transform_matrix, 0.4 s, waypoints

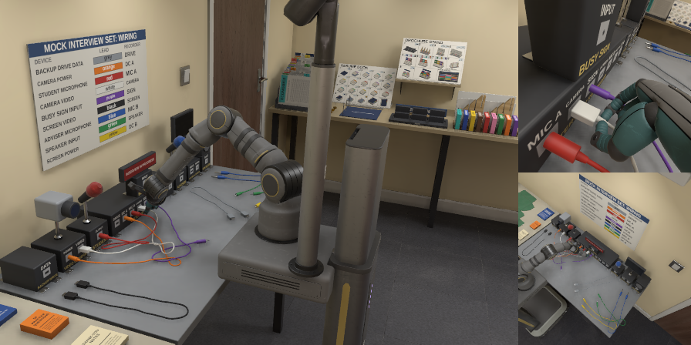R 591 -132 30, 49 0 -87, 1 -100 0, 0, tips 15 33 90, 15 47 92, 6 38 52. Base. Camera -300 1220 806, 31 -88 -36, -94 -35 4
matrix: 0.871 0.006 0.491 0.591 0.006 -1.000 0.002 -0.132 0.491 0.001 -0.871 0.030; gripper: 0.000; thumb: 0.015 0.033 0.090; index: 0.015 0.047 0.092; middle: 0.006 0.038 0.052
base: 0.000 0.000 0.000

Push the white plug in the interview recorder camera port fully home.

matrix: 0.871 0.006 0.491 0.587 0.006 -1.000 0.002 -0.132 0.491 0.001 -0.871 0.030; thumb: 0.016 0.045 0.083; index: 0.017 0.034 0.085; middle: 0.006 0.038 0.053
